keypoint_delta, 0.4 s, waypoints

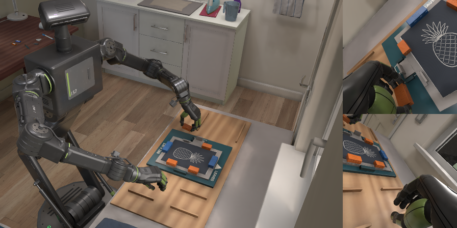R -10 1069 1010, 28 95 12, 87 -30 38, 12, tips 15 33 124, 21 60 125, 4 60 125, -12 61 122, -28 62 109. L 133 1095 1435, -18 97 14, -90 -22 38, 38, tips 15 -20 124, 22 -73 125, 4 -73 126, -13 -66 122, -28 -88 110. Base. Camera 1181, 3 58 81, 100 -5 0

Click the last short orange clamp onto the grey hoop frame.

R500499500496502499504500503t500500499i500500500m499500500r500500500l500500500 L474512460557519464532493473t502468491i499520495m501512496r500499500l500499500 B500500500
